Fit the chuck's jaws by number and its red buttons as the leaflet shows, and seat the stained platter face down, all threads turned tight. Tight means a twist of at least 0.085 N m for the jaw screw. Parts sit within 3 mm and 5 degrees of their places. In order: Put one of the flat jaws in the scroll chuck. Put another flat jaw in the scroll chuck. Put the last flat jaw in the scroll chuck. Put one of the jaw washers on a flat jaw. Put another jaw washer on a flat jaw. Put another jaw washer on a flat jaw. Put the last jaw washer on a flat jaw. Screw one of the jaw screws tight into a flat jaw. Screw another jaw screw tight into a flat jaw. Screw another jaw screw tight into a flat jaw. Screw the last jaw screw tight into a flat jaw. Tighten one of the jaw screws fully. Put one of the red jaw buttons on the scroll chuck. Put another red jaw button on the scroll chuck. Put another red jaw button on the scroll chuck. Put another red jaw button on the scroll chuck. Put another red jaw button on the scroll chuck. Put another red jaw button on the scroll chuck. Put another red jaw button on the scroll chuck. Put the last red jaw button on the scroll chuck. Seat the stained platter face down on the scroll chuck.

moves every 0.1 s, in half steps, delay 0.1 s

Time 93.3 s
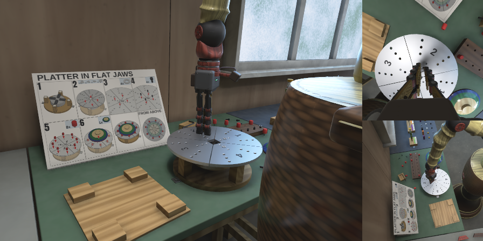C519 R519565428501600500539500592009e535396398

hold
hold
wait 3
R504502500
R504508500502500502500
R502512500
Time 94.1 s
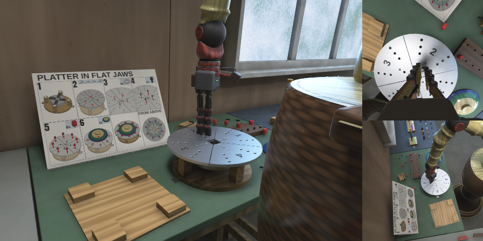C519 R519565428501600500539500592009e535396399

R502508500
hold
hold
hold
R502498498500500500508
hold
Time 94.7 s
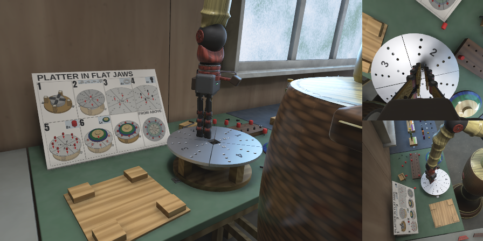C519 R519567428500600501539500592009e535398400

hold
hold
hold
hold
hold
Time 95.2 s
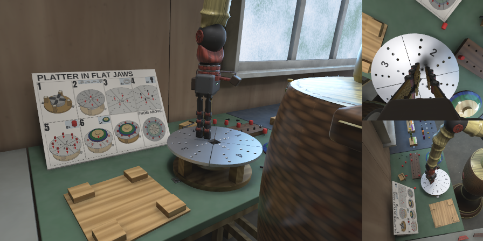C519 R519567428500600501539500592018e535398400

hold
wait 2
R506478502500500500505
R512462508500504500500
R532460532500512500500
R557478555500520500500
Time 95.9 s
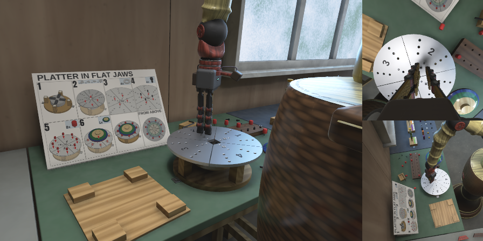C519 R520563429500600501541499591018e536395398

R573490579500524500500
R581496587500526500500
R583498591500528500500
R583498587500528498500
R581496587500526498500
